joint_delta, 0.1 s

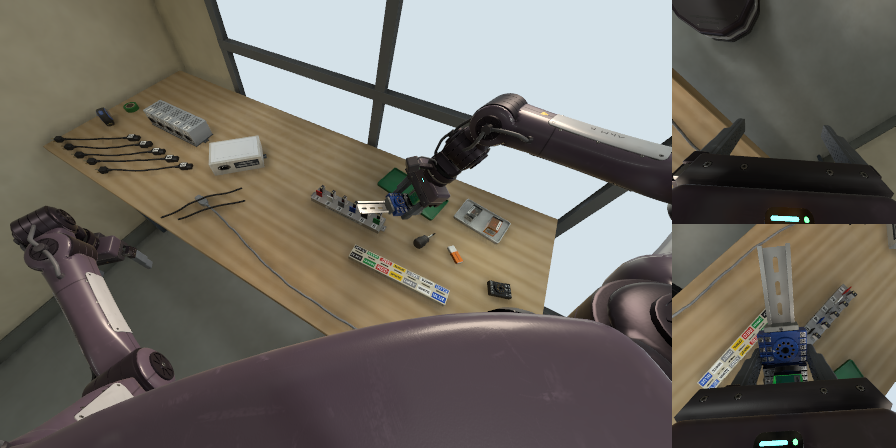R joints 74 74 -84 105 -64 10 27, 465 -283 1006, 12 39 -91, 99 3 14, 60. L joints 20 11 27 79 2 -102 -30, 504 463 916, 0 0 -100, 0 100 0, 110. Torso joints 840. Base. Camera 124 -18 1537, 52 -13 -85, -24 -97 0

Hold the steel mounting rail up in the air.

R520501480494509510530490 L499500501500500501500500 T501 B500500500
